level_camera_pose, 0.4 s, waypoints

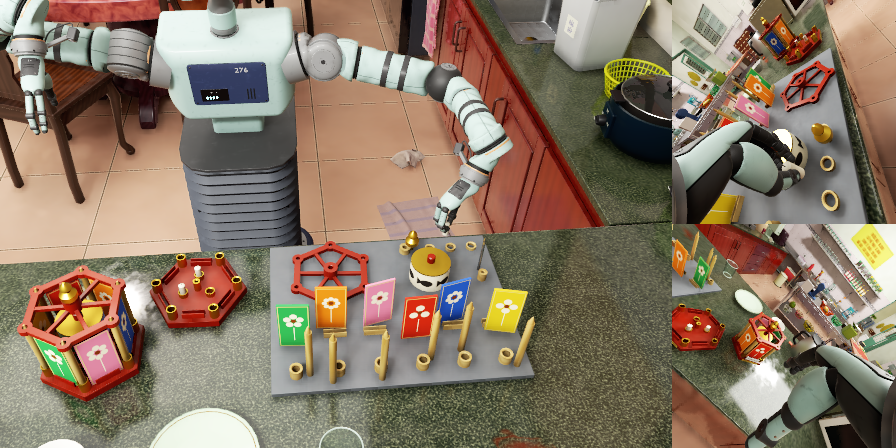R -580 681 1056, 0 100 0, 8 0 -100, 81, tips 13 -10 103, 18 89 104, 3 90 105. L 249 934 1006, 1 100 1, 73 -1 69, 7, tips 13 -31 104, 19 -50 104, 3 -50 101. Base. Camera 1036, 0 68 73, 100 0 0
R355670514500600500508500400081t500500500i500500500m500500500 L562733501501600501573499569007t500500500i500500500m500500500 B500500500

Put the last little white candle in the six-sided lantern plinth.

L522731491500600501571499570000t500493498i500503499m500503498
